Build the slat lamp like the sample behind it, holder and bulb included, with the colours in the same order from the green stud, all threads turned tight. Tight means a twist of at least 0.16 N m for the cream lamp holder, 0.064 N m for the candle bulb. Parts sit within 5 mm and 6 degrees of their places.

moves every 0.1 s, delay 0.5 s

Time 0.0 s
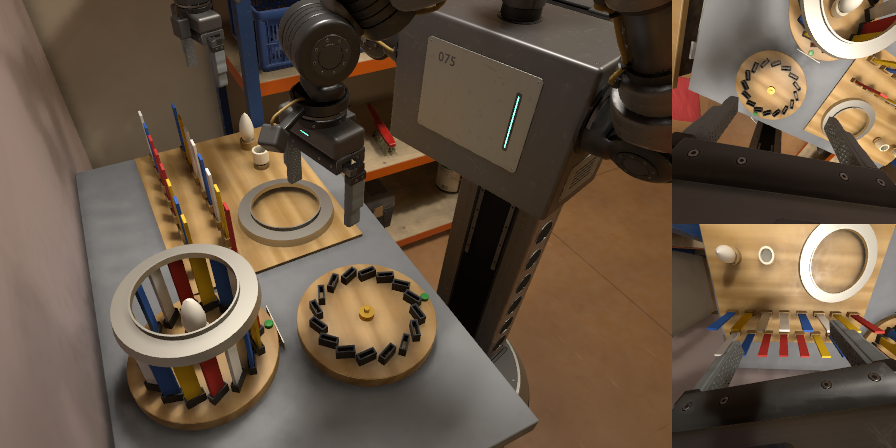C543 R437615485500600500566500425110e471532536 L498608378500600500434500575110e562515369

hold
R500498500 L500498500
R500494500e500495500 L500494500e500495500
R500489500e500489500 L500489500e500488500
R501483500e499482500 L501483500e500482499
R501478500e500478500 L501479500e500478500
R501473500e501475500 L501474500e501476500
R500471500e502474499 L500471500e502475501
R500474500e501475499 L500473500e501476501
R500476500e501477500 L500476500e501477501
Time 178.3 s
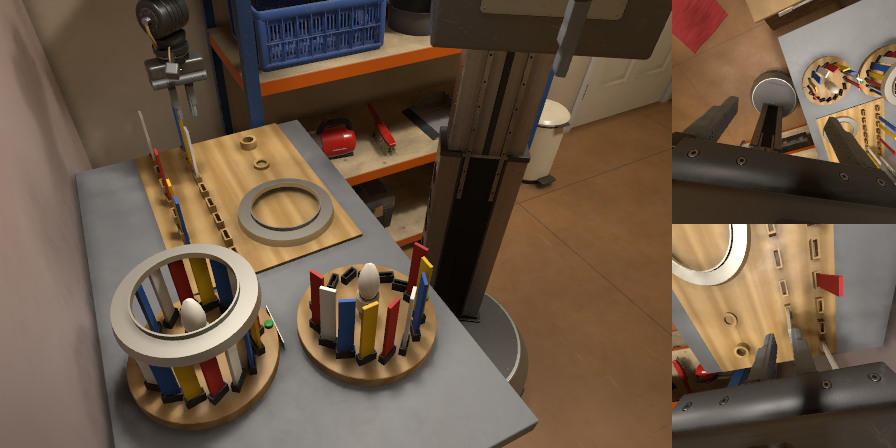C543 R420641488500600500411500454020e450537529 L574557365500600500401500514110e630464400

hold
hold
hold
R500500499
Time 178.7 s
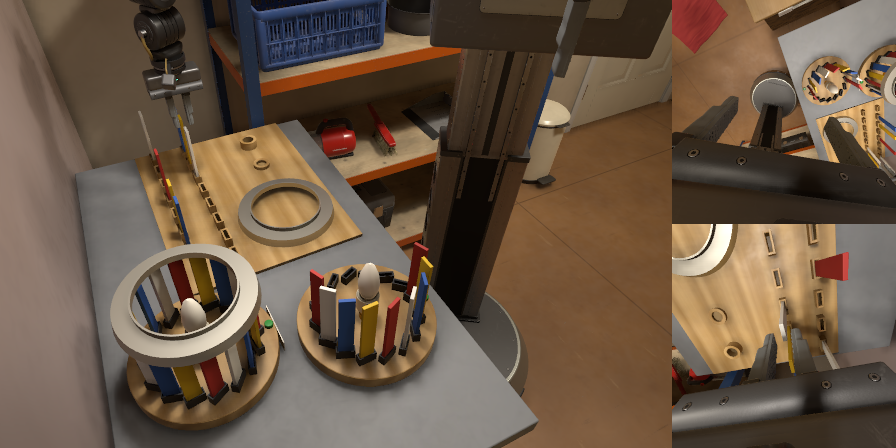C543 R417647491501600500411500454020e449540528 L574557365500600500401500514110e629464400

hold
hold
hold
R500509500
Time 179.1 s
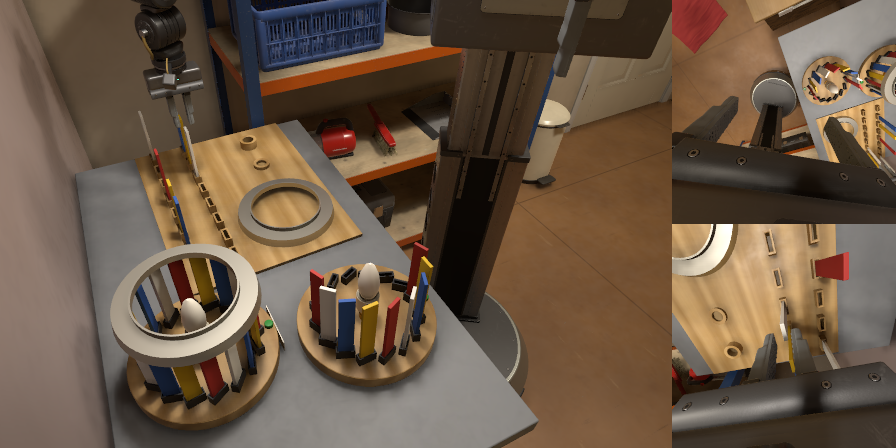C543 R417647491500600500411500454020e449540528 L574557365500600500401500514110e629464400

R500517500
R501522500
R501521500e498512496
R500515500e499512498
R500509500500501501480e499506498
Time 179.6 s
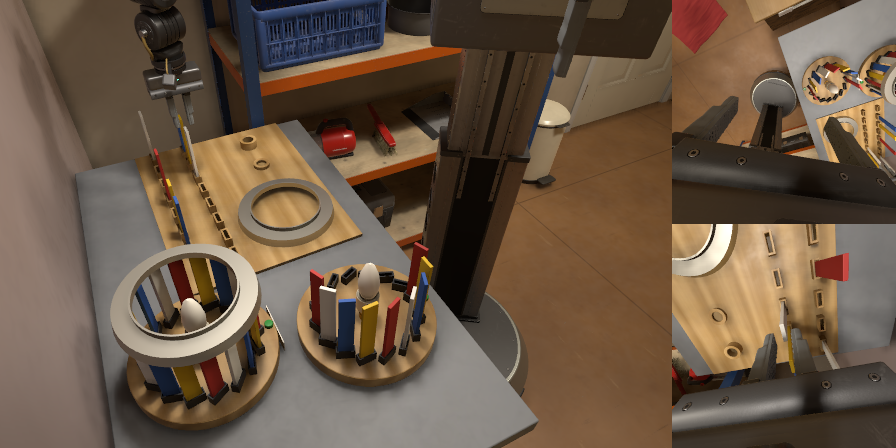C543 R417647491500600500411500454020e449540527 L574557365500600500401500514110e629464400

R501504500e500503500
R501502500500500500500
hold
hold
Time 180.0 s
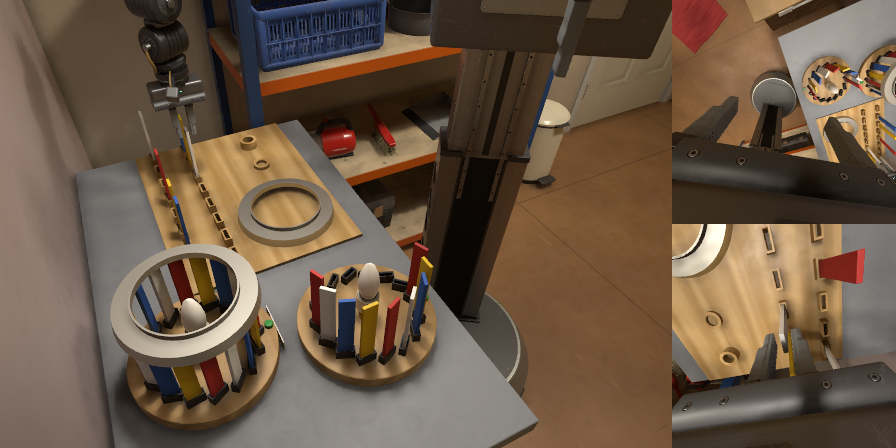C543 R417655491500600500411500454020e447544525 L574557365500600500401500514110e629464400

hold
hold
hold
hold
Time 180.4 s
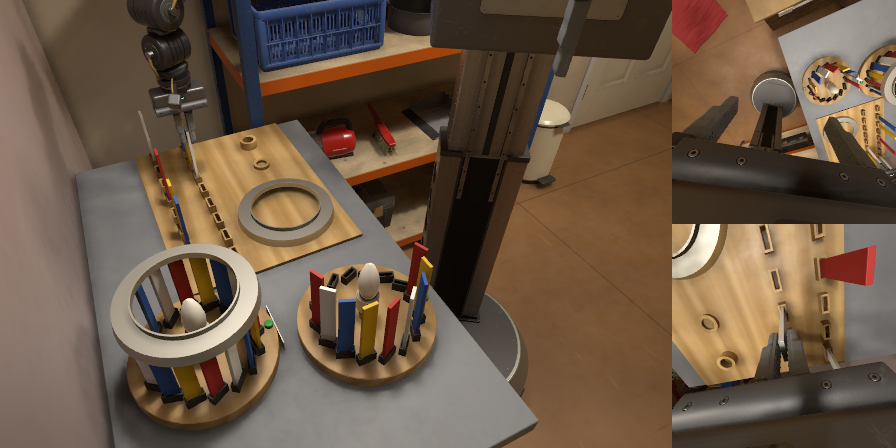C543 R417658491500600500411500455006e447546525 L575557365500600500401500514110e629464400

R500489500
R501477500
R505468496
R511466489500498500500e506484508
R522468476500496500500e503488504 Le501498499
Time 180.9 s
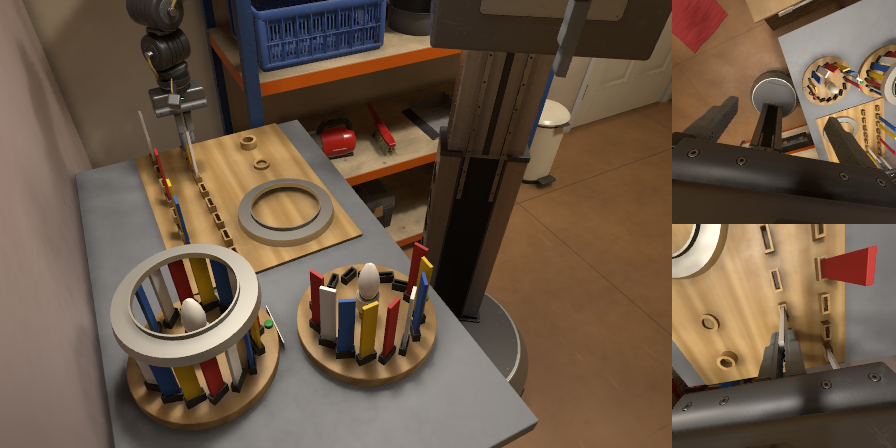C543 R417658491500600500411500455005e447546525 L574557365500600500401500514110e630464400

R532472465500494500500e499491498
R540478456500492500500e492495488
R543482452500491499500e486498480
R546487448500490499500e479501468 Le500498498
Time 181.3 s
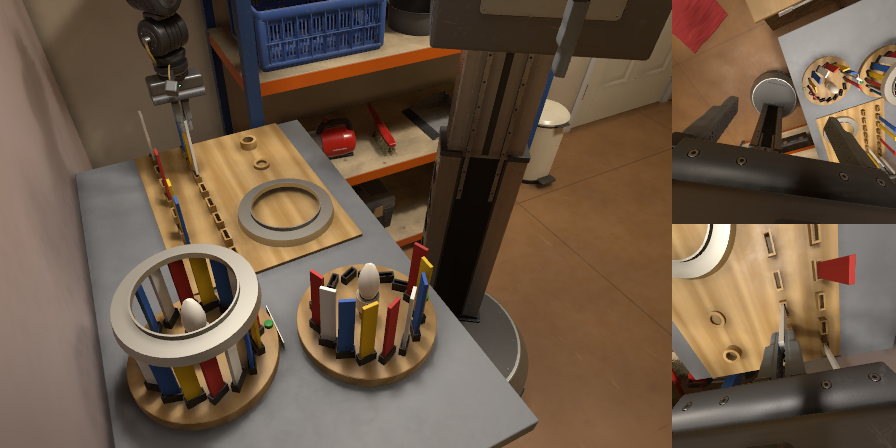C543 R418648490500600500411500455005e448541527 L574557365500600500401500514110e629464400

R547492448500490499500e475505457
R548497449500489500500e473508448
R548499449500488500500e473510437
R548500448500487500500
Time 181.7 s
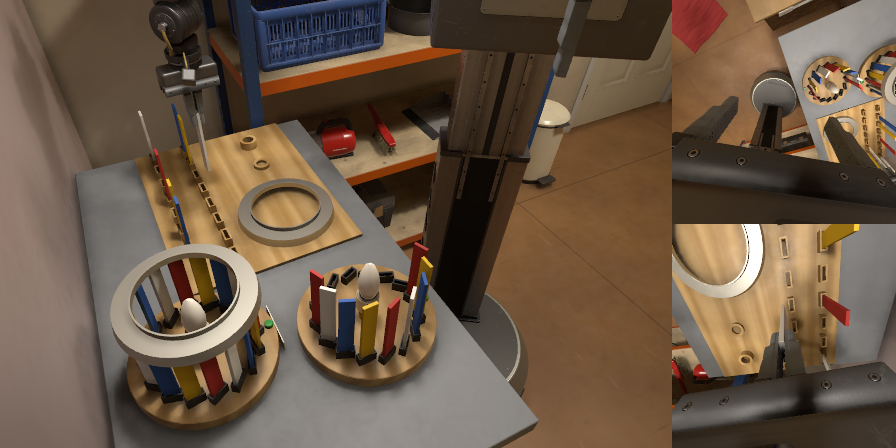C543 R431638476499600500415499447005e448537526 L575557365500600500401500514110e629464400

R549501449500488499500
R549501451500488499500
R550502451500488500500
R551501452500488500500e506512401
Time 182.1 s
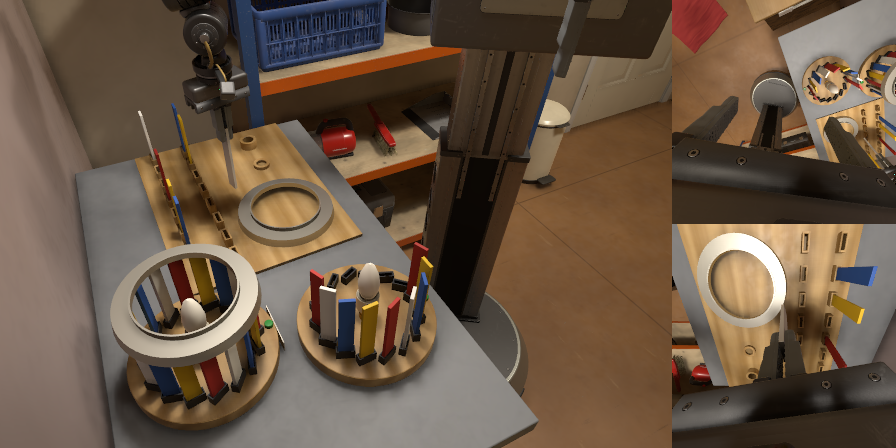C543 R450635455499600500424499435005e438538510 L574557365500600500401500514110e630464400

R554500455500488500500e518503397
R556499458500488500500e529490396
R558498462500488500500e540485400
R561497467500489500500e551489408
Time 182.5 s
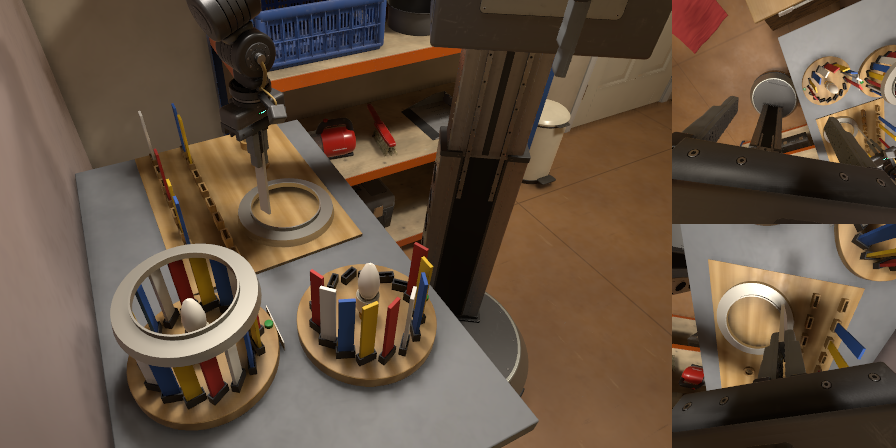C543 R470635434500600500437500422005e430543478 L574557365500600500401500514110e630464400

R565498472500490500500e560494415
R566502476500490499500e568492424 Le501500500
R565506479500491499500e570496437
R558512483500493500500
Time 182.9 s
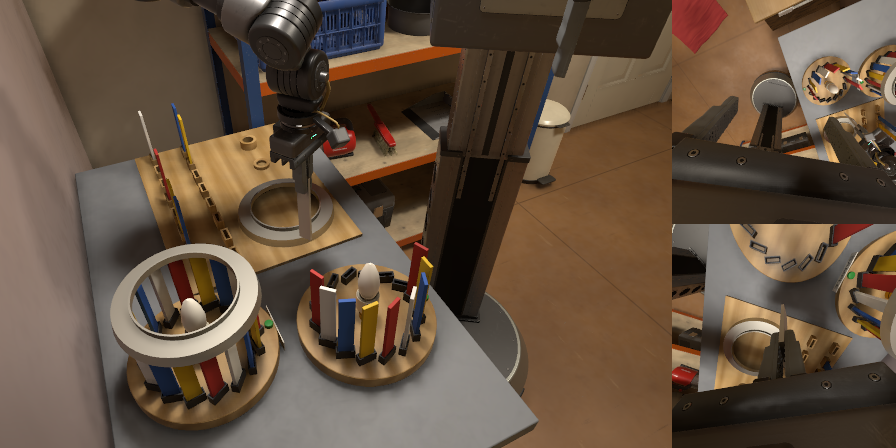C543 R491636416499600500451500413005e436545436 L574557365500600500401500514110e629464400

R548518487500495500500
R530522492
R513521496
R503513499
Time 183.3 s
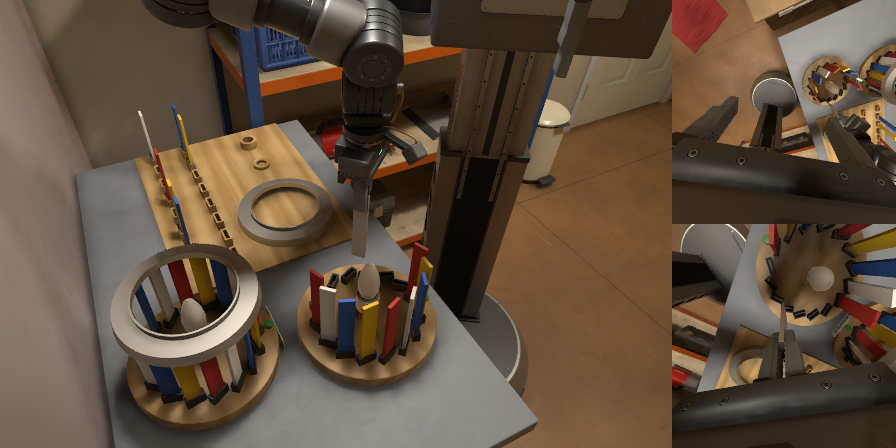C543 R517636405500600500464500407005e459541401 L574557365500600500401500514110e629464400

hold
hold
hold
hold
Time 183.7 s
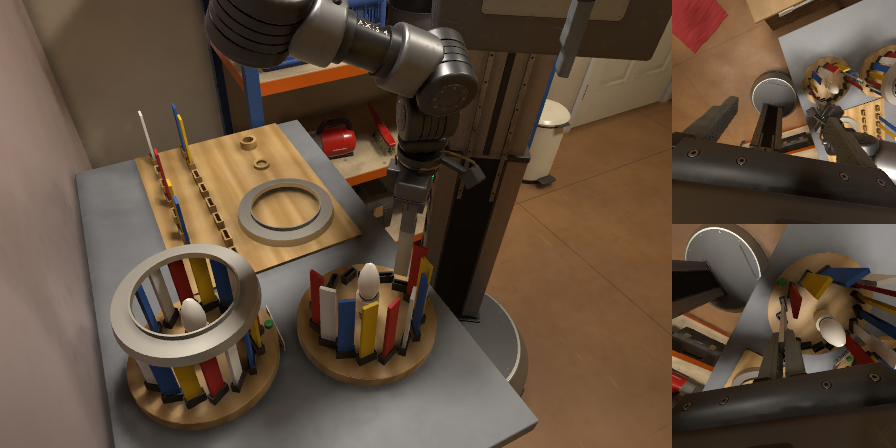C543 R534643400499600501469500405005e481546386 L575557365500600500401500514110e630464400

R500500500
hold
R499502501
R499503501
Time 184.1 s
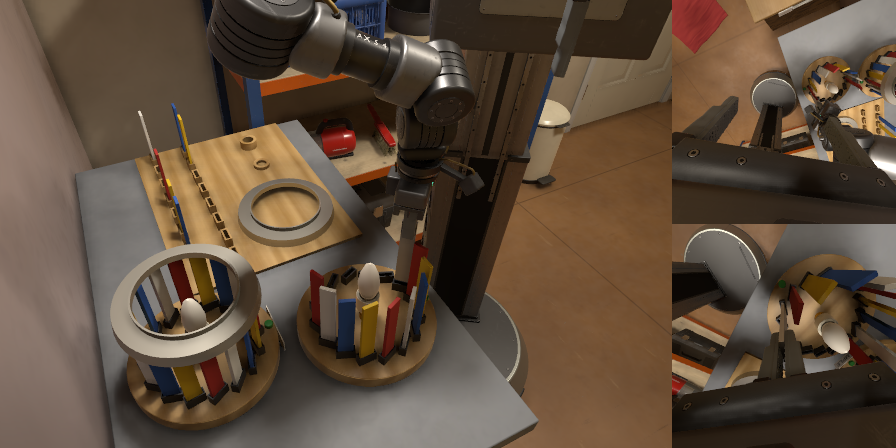C543 R534645400500600500469500405005e482550386 L574557365500600500401500515110e630464400

R499504501
R500504501
R500505500
R500505500
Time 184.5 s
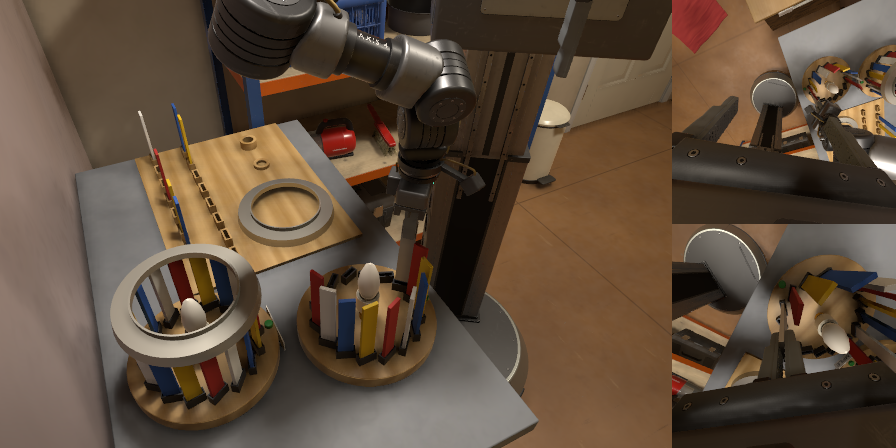C543 R534645400500600500469500405005e482550386 L574557365500600500401500514110e630464400

R500505500
R500506501
R500506500500500500500
R499505500
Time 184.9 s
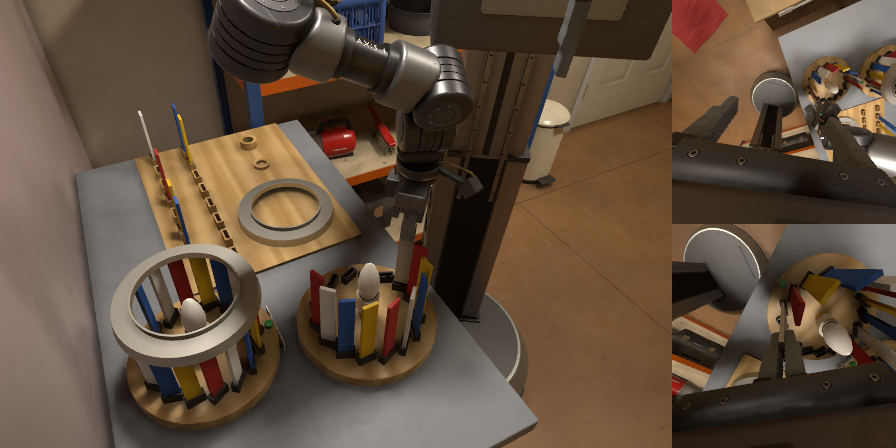C543 R534647400500600500469500405005e482551386 L575557365500600500401500514110e630464400

R500505500
R500505501
R500505500
R500505500500500500515
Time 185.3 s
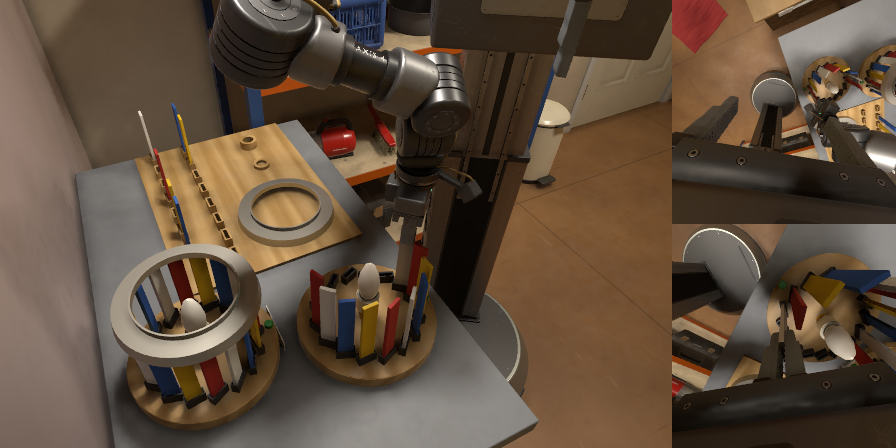C543 R534649400500600500469500405005e481553386 L575557365500600500401500514110e630464400

hold
hold
hold
R500500500
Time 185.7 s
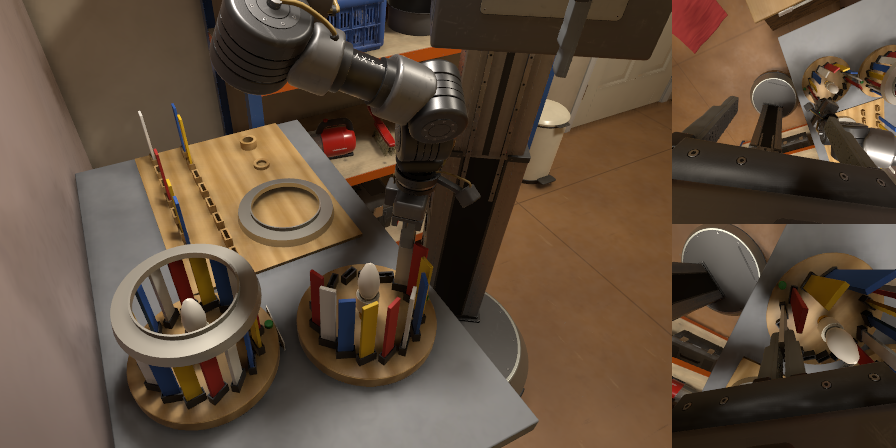C543 R534651400500600500469500405005e481555387 L574557365500600500401500514110e630464400

hold
hold
hold
hold
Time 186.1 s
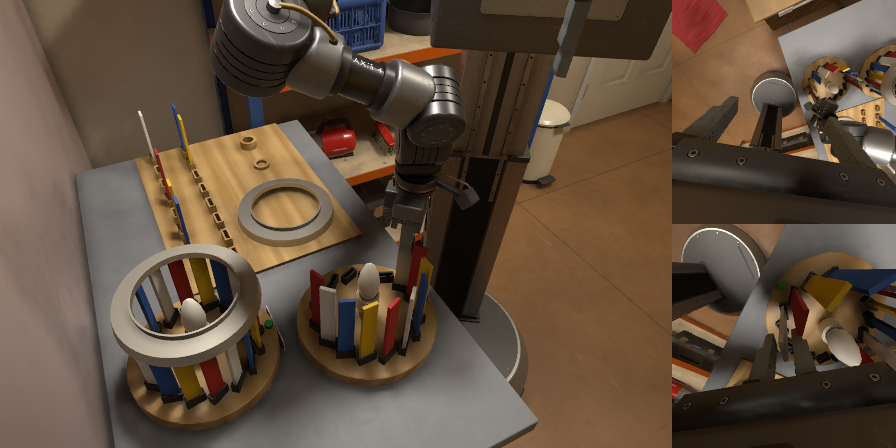C543 R534653400500600500469500405020e481556387 L574557365500600500401500514110e630464400

hold
R500490500
R500480500
R498472501e500473497
R494471503
R483474505500501500500
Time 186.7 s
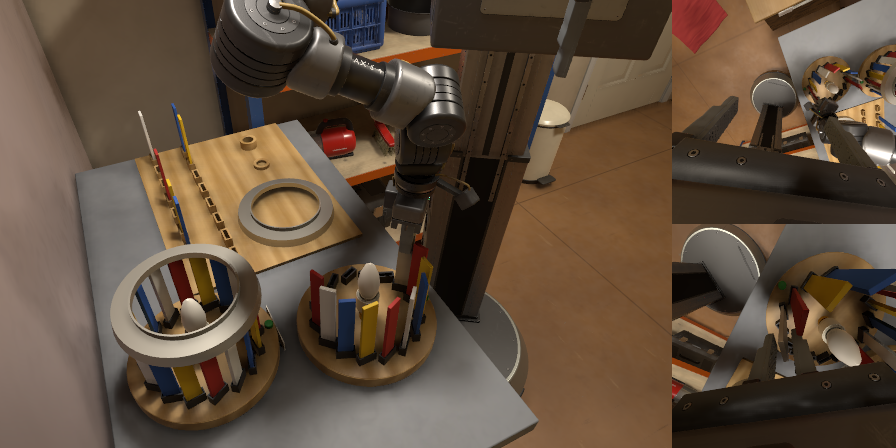C543 R534653400500600500469500405020e481556387 L574557365500600500401500514110e630464400

R470479509500503500500
R455485514500505500500
R444490518500507500500
R439495522500508500500e436493556
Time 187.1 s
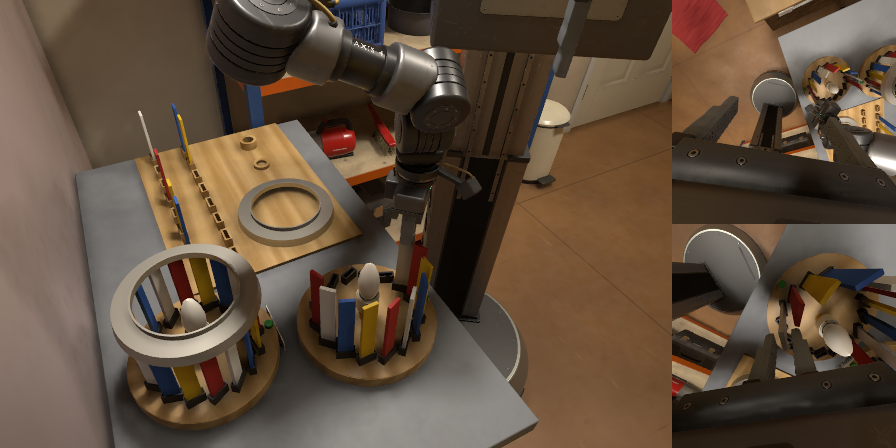C543 R534646400500600500469500405020e481550386 L574557365500600500401500514110e630464400

R438498524501508500500e439494566
R440500528501509501500
R443501531500509501500
R446500536500510500500
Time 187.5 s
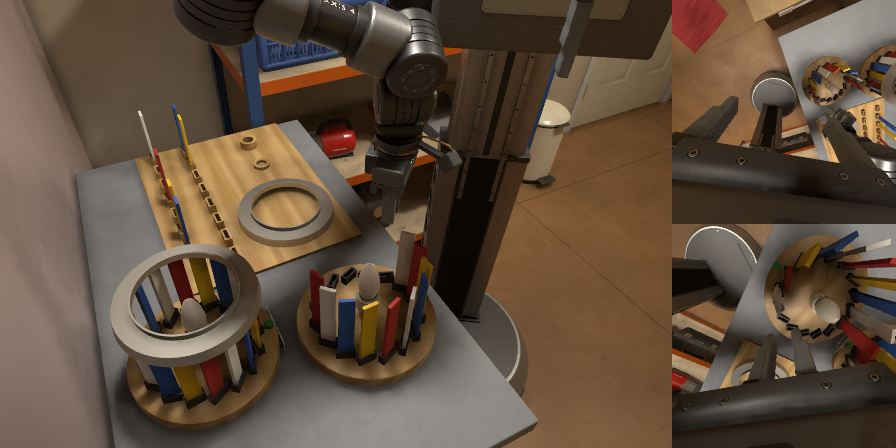C543 R523637403500600500466500406020e469542393 L575557365500600500401500514110e630464400

R447500540500510500500
R449499544500511500500e478503601
R453497546500511501500
R456496547500511500500e501509600
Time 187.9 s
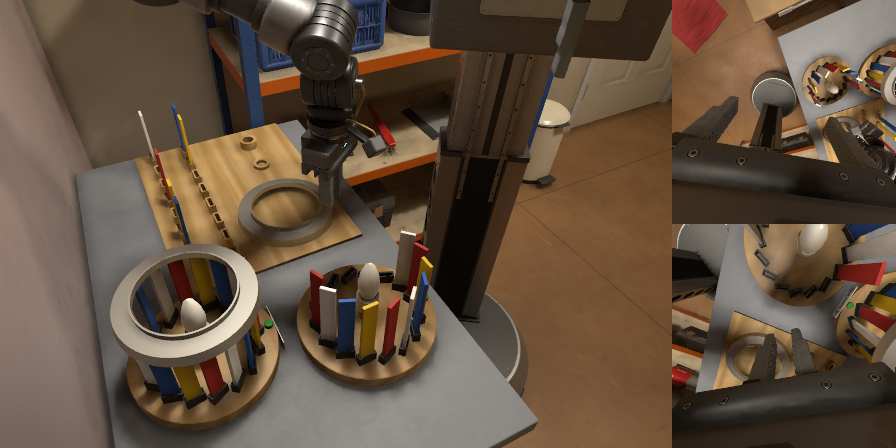C543 R498636413500600500455500411020e444540420 L574557365500600500401500515110e630465400

R456496549500511500500e512504597
R455496550500511501500e518489587
R456495550500511501500e523478571
R456495549500510501500e526476563
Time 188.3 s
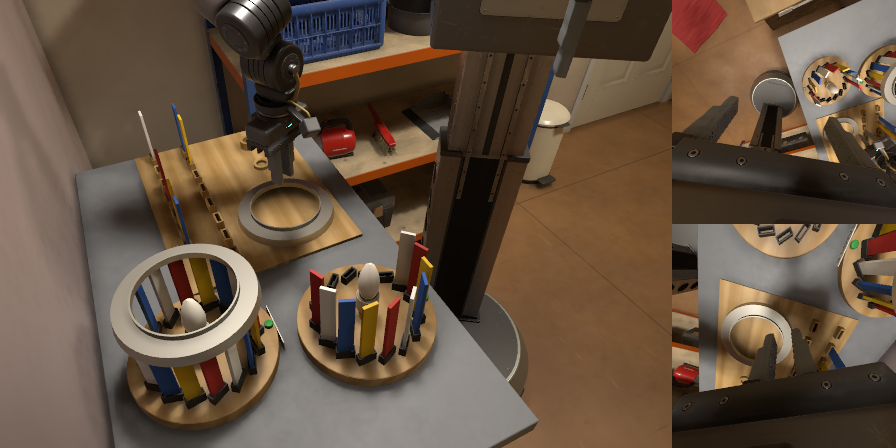C543 R476636429500600500443500418020e430542459 L574557365500600500401500514110e630464400

R456495550500510501500e529482557
R457497549500510501500e528490547
R457500550500510500500e526493539
R457504550500509500500e522496530
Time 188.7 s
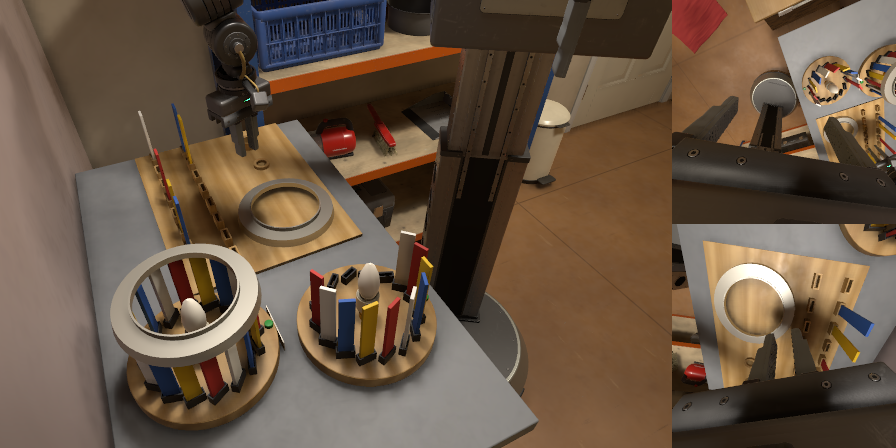C543 R458634448501600500431500428020e434542498 L574557365500600500401500514110e630464400

R458507551500509500500e518497523
R458510549500508501500e513500516
R459514549501508501500e507504509
R464519542501506500500e501508503
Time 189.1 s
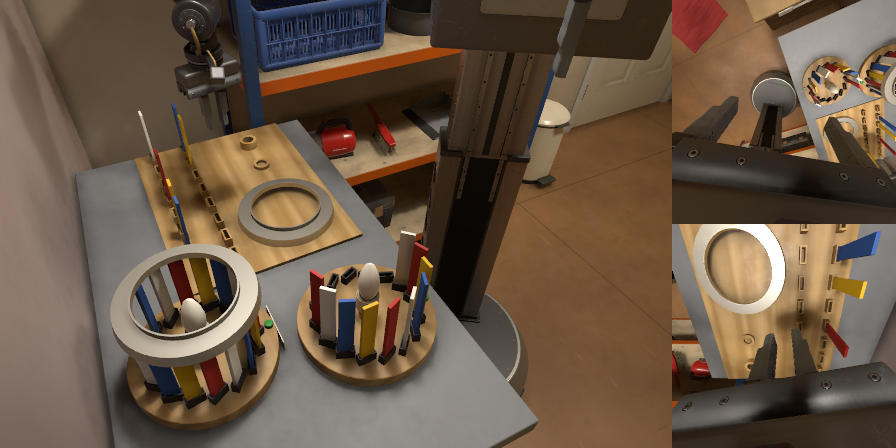C543 R441632468500600500421500438020e445535522 L574557365500600500401500514110e630464400

R471523534500504500500e497511498
R481525521e495514496
R490522511
R497514503
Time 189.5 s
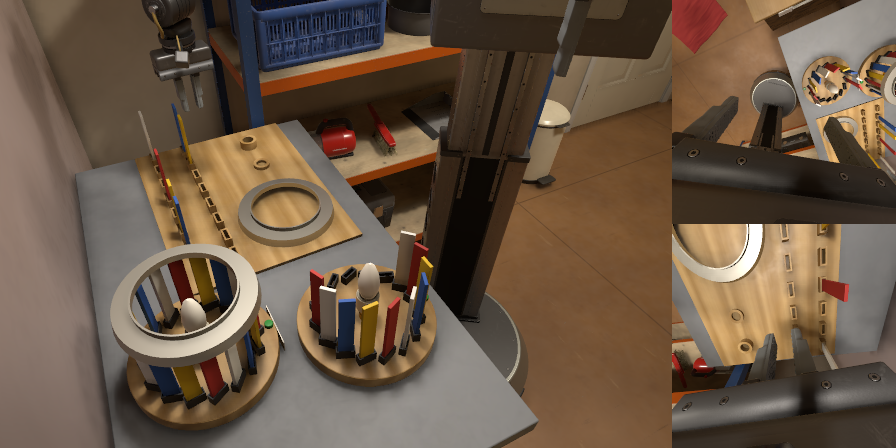C543 R423635489500600499414500449020e453533532 L574556365500600500401500514110e630464400

hold
hold
hold
hold
